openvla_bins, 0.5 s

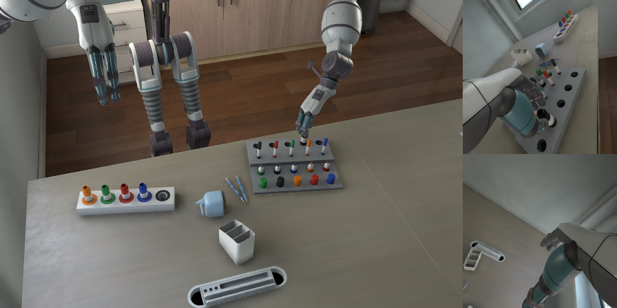R -271 -171 972, -1 71 70, 25 68 -69, 119, tips 21 -14 152, 30 130 154, 6 130 155. L 281 -99 1637, -6 74 67, 56 -53 64, 28, tips 21 -34 153, 34 -82 155, 9 -83 154. Camera 1932, 1 -71 -70

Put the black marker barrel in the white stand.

128 128 128 128 128 128 255 128 128 128 128 128 128 128 128 128 128 134 134 128 128 128 31 128 124 128 128 135 128 128 135 129
